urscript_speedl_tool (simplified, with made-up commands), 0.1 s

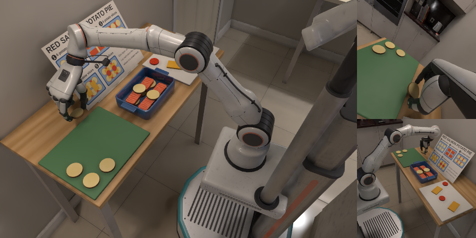R -374 834 711, -1 100 -1, -51 -1 -86, 31, tips 21 30 176, 21 103 178, 9 62 97, -14 58 86, -31 57 78. Base. Camera 909, 2 77 63, 100 -3 0

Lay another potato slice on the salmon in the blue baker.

speedl(in_tool([0.007, -0.025, -0.020, 0.01, -0.01, 0.09]), a=5)
rq_move(224)
set_thumb([0.000, 0.000, 0.000])
set_index([0.000, 0.000, 0.000])
set_middle([0.000, 0.000, 0.000])
set_ring([0.000, 0.000, 0.000])
set_little([0.000, 0.000, 0.000])
set_base([0.000, 0.000, 0.00])
